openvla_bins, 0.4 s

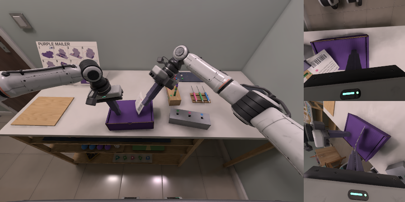R -31 8 517, -59 76 28, 68 28 68, 0. L -175 59 566, 12 63 77, -99 14 4, 0. Base. Head 0 48. Camera 1326, 0 -67 -74

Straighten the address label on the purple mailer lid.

115 138 120 127 132 181 0 128 128 128 128 128 128 0 128 128 128 128 128
